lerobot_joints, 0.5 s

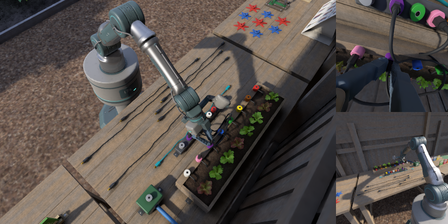R joints 2 39 82 17 27 -19, 795 10 116, 54 12 -83, -10 99 8, 12. Torso joints 66. Base. Camera 944 -373 987, -38 34 -86, 68 73 -1
{"j1.pos": 1.7, "j2.pos": 38.7, "j3.pos": 82.2, "j4.pos": 16.9, "j5.pos": 27.0, "j6.pos": -18.9, "grip.pos": 13, "t1.pos": 65.6, "forward.pos": 0.0, "left.pos": 0.0, "turn_left.pos": 0.0}

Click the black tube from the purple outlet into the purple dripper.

{"j1.pos": 1.7, "j2.pos": 38.7, "j3.pos": 82.2, "j4.pos": 17.1, "j5.pos": 27.2, "j6.pos": -19.1, "grip.pos": 30, "t1.pos": 65.7, "forward.pos": 0.0, "left.pos": 0.0, "turn_left.pos": 0.0}
